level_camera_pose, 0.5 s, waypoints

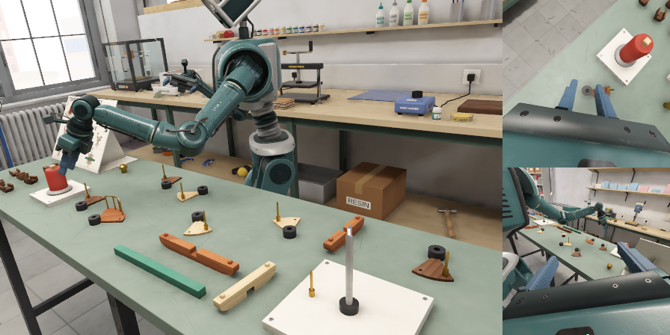R -340 223 1659, -8 7 -99, -93 -36 5, 110. L -585 351 1053, -52 85 7, 13 0 99, 33. Base. Camera 498, -3 35 94, 100 8 0
R415556665492507401407464505110 L354588513448585507513500599033 B500500500

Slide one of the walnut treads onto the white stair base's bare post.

L362598510462586534567501574054
